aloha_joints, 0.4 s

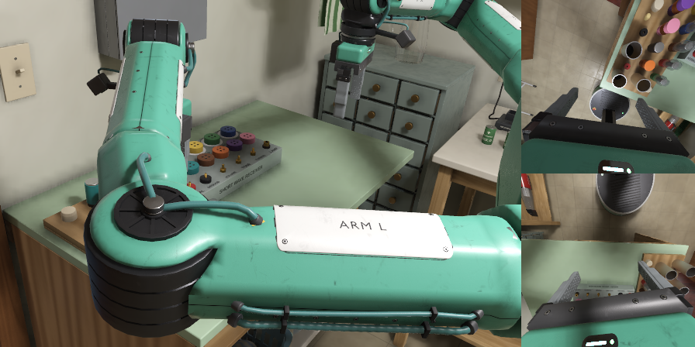R joints 110 59 -91 126 -72 97 -112, 432 -253 1211, 0 1 -100, 0 100 1, 110. L joints 92 31 -80 91 -88 101 -120, 619 130 1168, 0 1 -100, 0 -100 -1, 110. Torso joints 731. Base. Camera 227 708 1572, 32 -81 -49, -91 -40 6
[1.601, 0.544, -1.402, 1.589, -1.542, 1.756, -2.093, 1.00, 1.924, 1.025, -1.589, 2.201, -1.254, 1.688, -1.948, 1.00, 0.731, 0.000, 0.000, 0.000]

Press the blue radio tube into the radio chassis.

[1.602, 0.545, -1.401, 1.594, -1.541, 1.757, -2.087, 1.00, 1.926, 1.030, -1.587, 2.206, -1.251, 1.691, -1.947, 1.00, 0.731, 0.052, 0.054, 0.169]
